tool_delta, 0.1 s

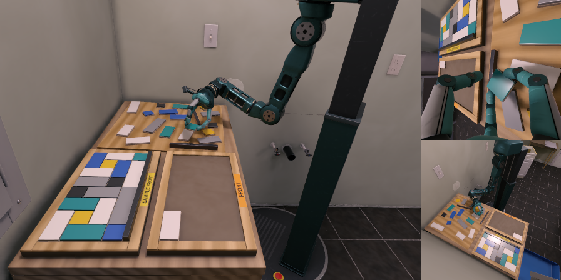R -53 468 973, -40 70 -59, 39 71 58, 47, tips 0 -26 151, 31 18 152, -29 17 153. Base. Camera 565, 3 49 87, 100 -6 0

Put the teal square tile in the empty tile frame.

R446489520500488488485t500500500i493496498m508495498 B500500500
